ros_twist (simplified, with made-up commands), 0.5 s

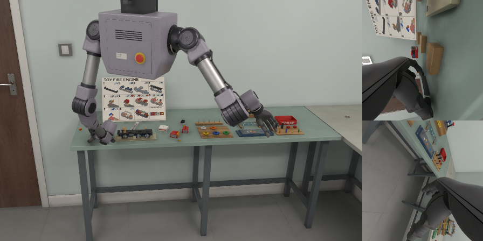R 321 -551 192, -23 -61 -76, 95 2 -30, 96, tips 15 -12 123, 26 105 124, 5 106 125, -16 106 122, -40 102 103. L 205 471 9, -27 74 -62, -90 -43 -11, 37, tips 15 -11 112, 24 -82 116, 5 -44 66, -12 -42 59, -27 -39 54. Base. Camera -1336 -745 934, 85 35 -39, 38 -92 2

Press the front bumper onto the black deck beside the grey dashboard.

right_twist: {linear: {x: 0.000, y: 0.000, z: 0.000}, angular: {x: 0.00, y: 0.00, z: 0.00}}
right_gripper: {position: 0.096}
right_thumb: {thumb_x: 0.000, thumb_y: 0.000, thumb_z: 0.000}
right_index: {index_x: 0.000, index_y: 0.000, index_z: 0.000}
right_middle: {middle_x: 0.000, middle_y: 0.000, middle_z: 0.000}
right_ring: {ring_x: 0.000, ring_y: 0.000, ring_z: 0.000}
right_little: {little_x: 0.000, little_y: 0.000, little_z: 0.000}
left_twist: {linear: {x: 0.000, y: 0.001, z: 0.028}, angular: {x: -0.11, y: -0.03, z: 0.00}}
left_gripper: {position: 0.037}
left_thumb: {thumb_x: 0.000, thumb_y: -0.001, thumb_z: 0.002}
left_index: {index_x: 0.000, index_y: 0.002, index_z: -0.003}
left_middle: {middle_x: 0.000, middle_y: 0.000, middle_z: 0.009}
left_ring: {ring_x: 0.000, ring_y: 0.002, ring_z: 0.008}
left_little: {little_x: -0.001, little_y: 0.000, little_z: 0.006}
cmd_vel: {linear: {x: 0.000, y: 0.000}, angular: {z: 0.000}}
